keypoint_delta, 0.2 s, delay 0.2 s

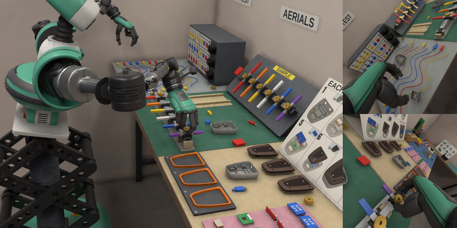R 73 597 1165, 1 100 1, 57 1 -82, 17, tips 14 31 124, 23 64 125, 6 63 124, -10 43 56, -22 41 51. L -213 498 1901, 0 100 1, -99 0 16, 50, tips 15 -14 125, 24 -79 125, 7 -80 125, -10 -40 66, -21 -39 59. Base. Camera 670, 1 42 91, 100 -4 0

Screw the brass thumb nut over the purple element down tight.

R501499501508501487488500509t503516495i499491498m500494498r500500500l501499501 L500499500505501498496501500t500501500m500500500r500500500l500500500 B500500500
